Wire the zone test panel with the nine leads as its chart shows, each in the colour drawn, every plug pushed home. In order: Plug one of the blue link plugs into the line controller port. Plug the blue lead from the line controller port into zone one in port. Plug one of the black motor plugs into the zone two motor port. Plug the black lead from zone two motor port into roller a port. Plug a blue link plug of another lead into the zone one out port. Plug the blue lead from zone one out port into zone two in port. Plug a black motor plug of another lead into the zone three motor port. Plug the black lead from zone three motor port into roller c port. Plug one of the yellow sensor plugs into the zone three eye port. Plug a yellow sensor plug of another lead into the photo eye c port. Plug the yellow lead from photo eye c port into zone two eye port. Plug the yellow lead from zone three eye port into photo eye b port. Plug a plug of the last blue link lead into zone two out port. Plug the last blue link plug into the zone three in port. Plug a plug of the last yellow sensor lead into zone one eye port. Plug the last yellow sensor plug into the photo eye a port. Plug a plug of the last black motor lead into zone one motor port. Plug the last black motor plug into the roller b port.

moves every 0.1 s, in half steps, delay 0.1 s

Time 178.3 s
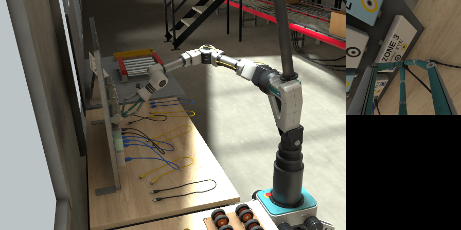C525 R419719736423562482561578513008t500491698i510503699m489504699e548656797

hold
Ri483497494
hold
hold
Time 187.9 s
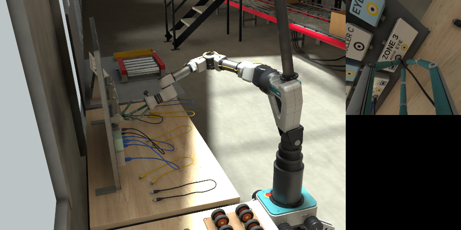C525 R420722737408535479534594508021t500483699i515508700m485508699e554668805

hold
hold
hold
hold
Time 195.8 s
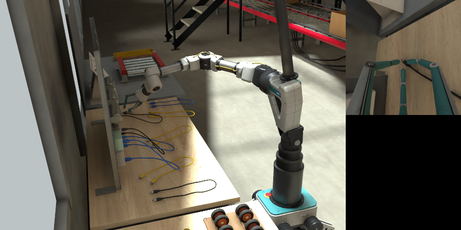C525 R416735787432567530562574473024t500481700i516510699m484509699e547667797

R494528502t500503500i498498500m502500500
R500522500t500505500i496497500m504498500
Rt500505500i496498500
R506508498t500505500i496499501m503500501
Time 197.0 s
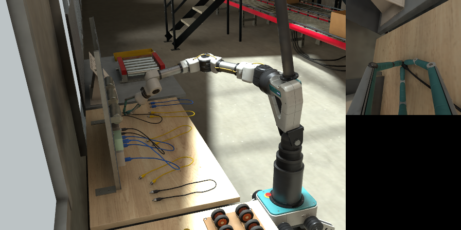C525 R414740787431567528562575474010t500489699i511503698m489503698e546669797

R505484496
R506464489500498500500e500486500
R510438466500490500500e509476507
R516418439501480502500t500505498i485495495m514493495
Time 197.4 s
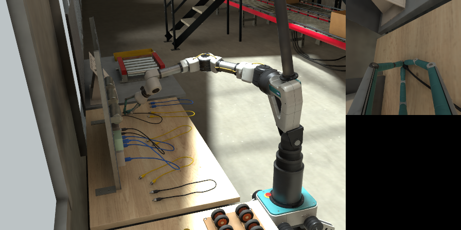C525 R415736785431567527562574475007t500493698i511503698m489505699e547667798

R521408418501472502500m514492494
R521406409500468504500
R520408406500466504500i486496495m515493494
R521408403500466504500
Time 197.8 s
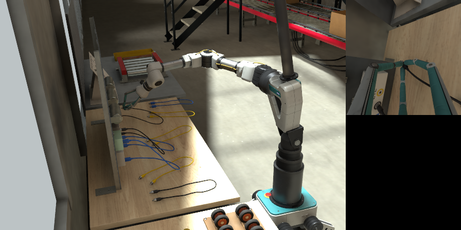C525 R417721771426565515564576486007t500492698i510503699m489504699e551663801

R520408401500466504500
R521408403502466504500e504478500
R519408404500466504500i485497495m516494494e501480497
R521408403500466504500e500478496
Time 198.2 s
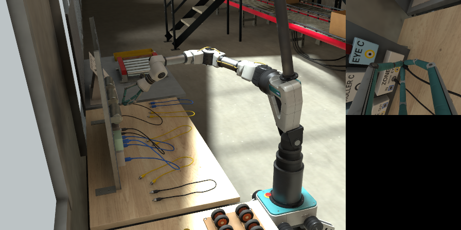C525 R420706754423564501564577499007t500493698i510503699m489504699e552659801

R519408404500466504500
R515410405500466504500
R502428419501472502500t500504499i484497494
R486450439501480502500
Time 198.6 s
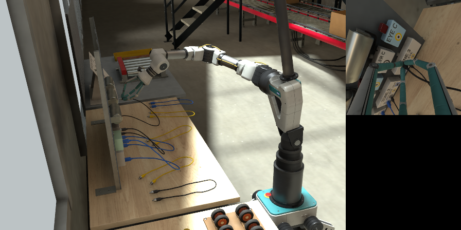C525 R422692738423562486561579511007t500493698i510504699m489505699e551655799

R484472466m516494494
R489486483
hold
hold
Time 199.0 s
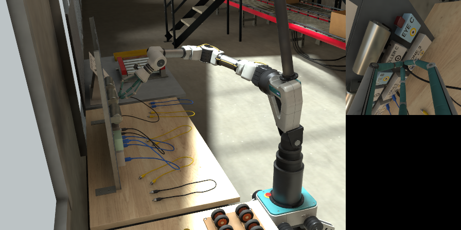C525 R419689733423562483560579513007t500493698i510504699m489505699e548655796

R504498498i484497494m516495494
Ri484498494
hold
hold
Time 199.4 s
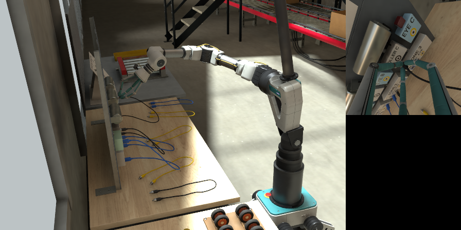C525 R419689733423562483560579513007t500493698i510504699m489505699e548655796

Rt500503499
hold
Rm516495494
hold
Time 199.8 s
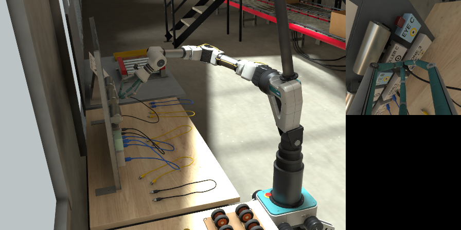C525 R419689733423562483560579513007t500493698i510504699m489505699e548655796

Ri483498494
hold
hold
R496498495499500503500i484497494
R489500494500500504500
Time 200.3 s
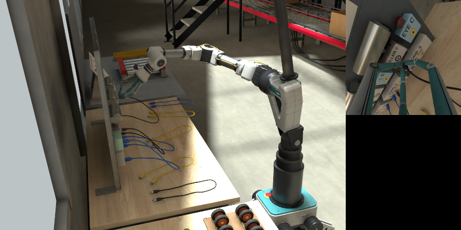C525 R419689733423562483560579513007t500493698i510505699m488505699e548655796

R484502492
R484500493m517496494
R489498494
R491496495
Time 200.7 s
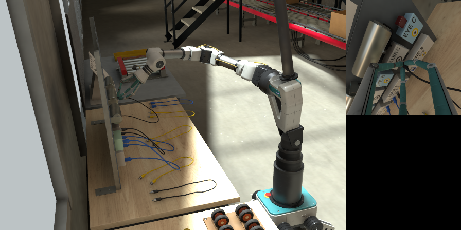C525 R416690733422560483559580513007t500493698i510505699m489505699e547655795

R491496495i484498494
R492496497m517495493
R495496498t500502500
Ri483497494
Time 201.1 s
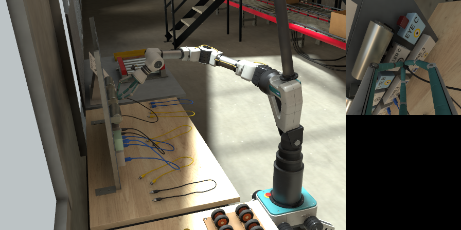C525 R415689732422560483559580513007t500494698i510505699m489506698e546655794

hold
hold
hold
R498498496t500506498i476493490m525490489
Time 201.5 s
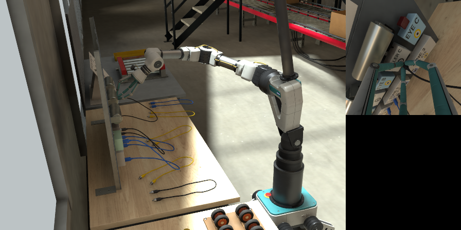C525 R415689732422560483559580513007t500494698i510506699m489506698e546655793

Rt500508497i474492489m527489488
R496498495
R494498496t500506498i473492489m526490489
R491498495m525490489
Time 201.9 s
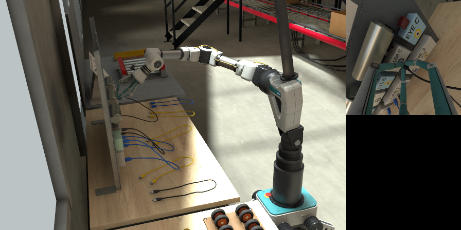C525 R414689732422560483559580513006t500495697i510506698m489506698e545655793

Ri474492489
Ri475492489
Rt499504498
hold
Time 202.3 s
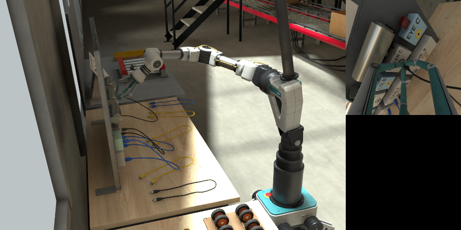C525 R414689732422560483559580513006t500496697i509506698m489507698e545655793

Rt499504499i475493489
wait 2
Rt499507498i469489486m532486485
R494500496t499508497i468489485m533486484
Rm532487485
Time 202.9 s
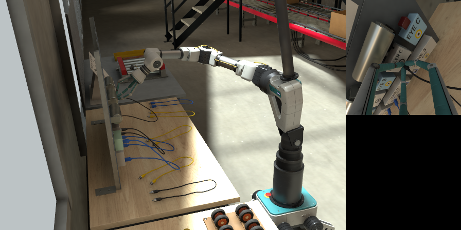C525 R414689732422560483559580513005t500496697i509506698m489507698e545655792

R494500496i469490486m531488486
R492500497t499506498
R491500495t499506498i469490486
Rm531487485
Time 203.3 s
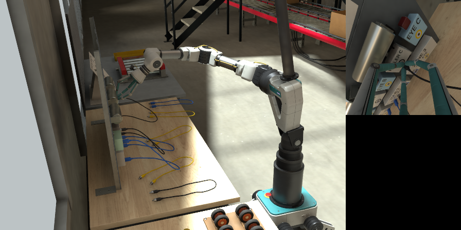C525 R413689732422560483559580513005t500497697i509507698m489508698e545655792

Rt499505498
R494500496499500503500t499505498
hold
hold
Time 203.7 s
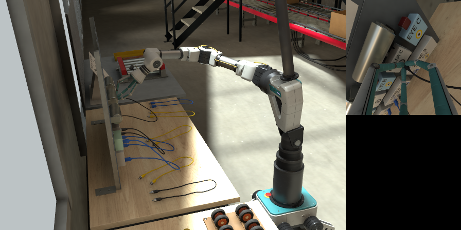C525 R413689732422560482559580513005t500497697i509507698m489508698e545655792

hold
Ri468490485
R496500495500500500500t500502499i483495494m516493494
R501498497t500499500i500500501m500500501
R506498498i501500500m499500500
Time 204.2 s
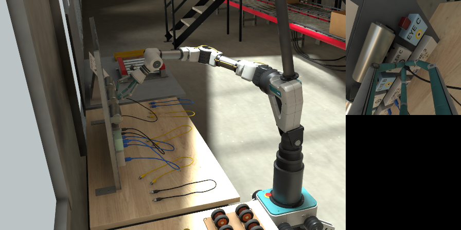C525 R413689732422560482559580513007t500497696i510508699m488509698e545655792

R511496500t500498500i501500500m499500500
R513496501t500499500i499500499m501500499
Rt500499500i500501499m500501499
Rt500498500i501502499m499502499
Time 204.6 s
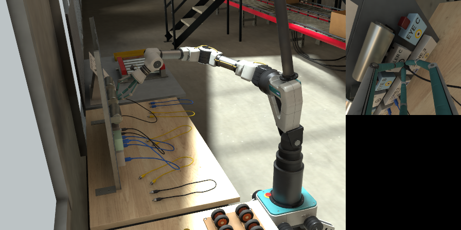C525 R414689732422560482559580513010t500495696i511507698m487509698e546655793

Ri502502500m498502500
Rt500498500m499501500
Rt500494501i500500501m499500501
R508500499500500504500t500493502i501499501m500499501
R515504500497500514500t500493502m500498501
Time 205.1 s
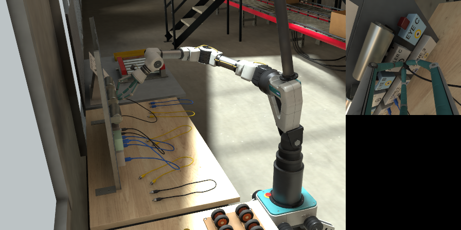C525 R414689732422560482559580513017t500490697i513509699m485510698e546655794

R525512503495500526500t500496502
R533518506492500533500t500497501m500499501
R538520504492500538500e549532556
R536518503493498535500i501500500e542526545
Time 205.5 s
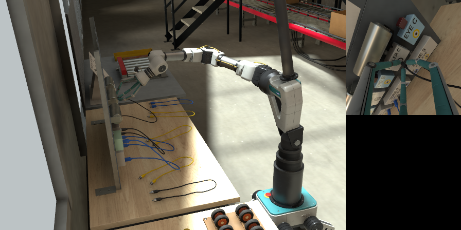C525 R417691733414548481547588510020t500484699i514508699m485508699e552660802

R530512499494498526500e530522531
hold
R510502498499500507500
hold
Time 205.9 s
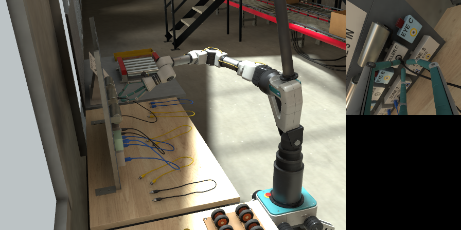C525 R421692734409535479534594507021t500483699i515508699m485508700e556662806

hold
hold
R502496499t500502500i498499500m503499500
R503496501t500505500i496498500m505497500
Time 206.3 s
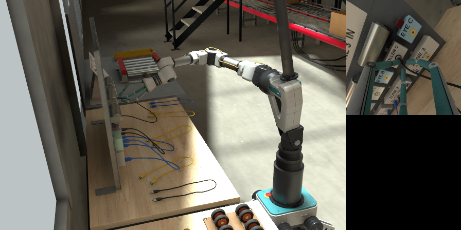C525 R421692734408534479533594507020t500484699i515508699m486508700e557662806

hold
Rt500505500i496498500m505497500
R501496497t500505500i496498500m505497500
Rt500505500i496498500m505497500
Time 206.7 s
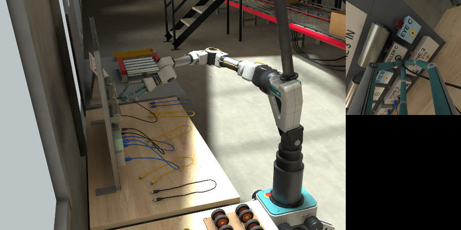C525 R421692734408534479533594507007t500490699i509505699m492505700e557662806

R498494496t500501500i496498500m505497500
R498492496t500499500i496498500m505496499
R495490493i496497500m506495499
R495490493i495497500m502498499
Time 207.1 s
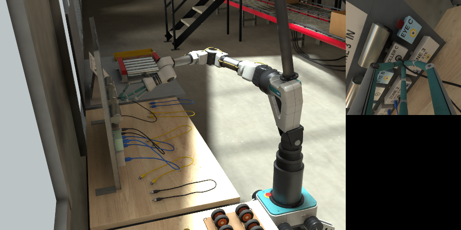C525 R421692734408534479533594507004t500491700i508504700m494504701e556662806

R493490494t500501500i498499499m502498499
R493494494t500508497i489495495m511493495
R489494494t500509497i489494495m512492495
R484494493t500509497i487493495m513491495
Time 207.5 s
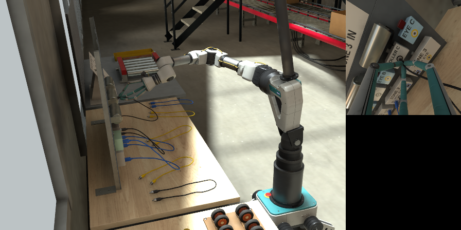C525 R420691733408534479533594507003t500492699i507504700m495505700e556662805

R480494493t500509497i486492494m514490494
R477496492t500510496i484491493m515489493
R475498491t500510496i483490493m516488493
R470498491t500511496i481489492m517487492
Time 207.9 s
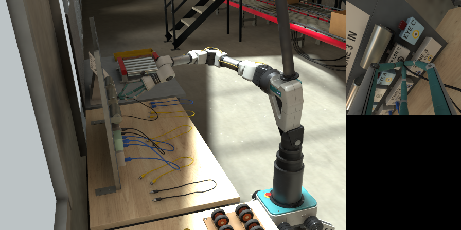C525 R419690733408534479533594507002t500494698i508505699m496506699e555661804

Rt500511496i480488492m519486492
Rt500512496i478487491m520485491
Rt500512496i477485491m521483490
Rt500512496i476483490m523482489
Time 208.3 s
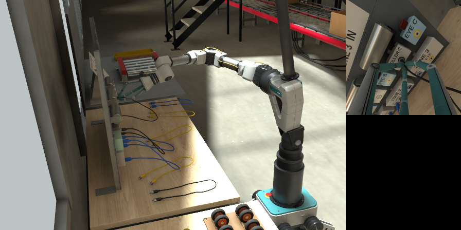C525 R418690733408534479534594508002t500497697i508507699m495508700e553661803

Ri475483489m524481488
hold
hold
hold
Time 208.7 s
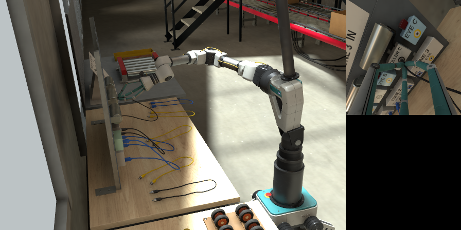C525 R418690732408534479534594508002t500497697i508507699m495508700e553661803

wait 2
R491498499t500511496i478484490m521483489
R500498500t500501499i489490495m510489494
R512496502t500490502i502498500m495498499
R520494502t500485503i508502501m489502500
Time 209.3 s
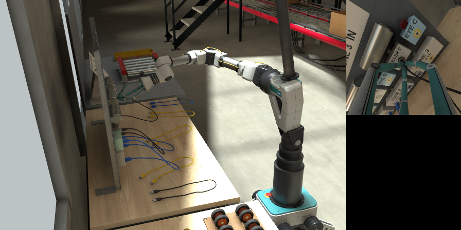C525 R418690733408534479534594508002t500495697i508506699m495507700e554662804

R530484505t500486503i509504501m488503500
R544472506t500501501i499499501m501498501
R553458509t500505500i496498500m504498500
R565448510t500506500i495497500m505498500e541492531
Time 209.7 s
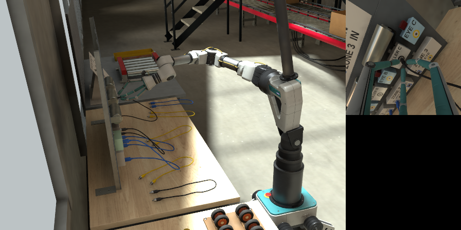C525 R422688734408534479533594507016t500485700i513507700m487507700e558662807

R584442520t500506500i495497500m505497500e559494543
R602444527499500498500i495497500
R613474538501506491500t500506500i495497500m505497500
R613512549501512482500t500506500i495497500m505497500
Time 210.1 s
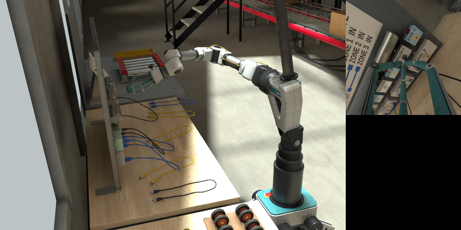C525 R436679738408534480533594507002t500492700i506504700m493503700e569662815

R606548552504516477500t500503499i496498498m504498498
R600568554503516475500t500506498i492495497m508496497
R596578556503516475500m508495497
R594582556501516476500t500506498
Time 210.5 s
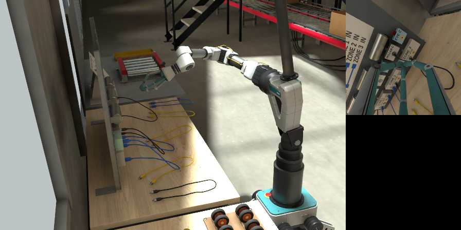C525 R453688747412545488545589505000t500494700i505503700m495503700e580667821

R592584555501516476500
R590584556503516475500
R585588556502518473500
R578590553502518473500
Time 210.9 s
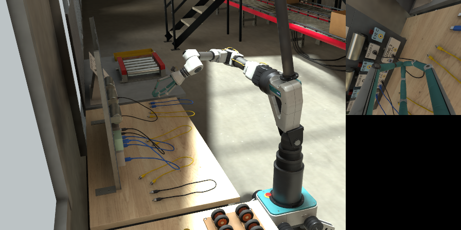C525 R469703757418557496557582501000t500494700i505503700m495503700e590672825

R553590545502516478500
R526586537502510484500
R491576525
R465568514500502496500
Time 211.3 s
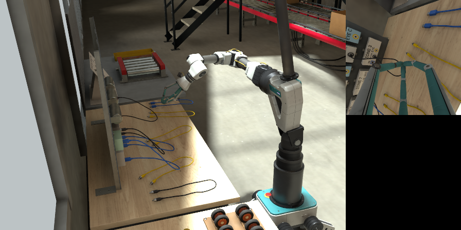C525 R477718766425566503566575497000t500494700i505503700m495503700e594674827

R451560507
R450550503
R464532502
hold
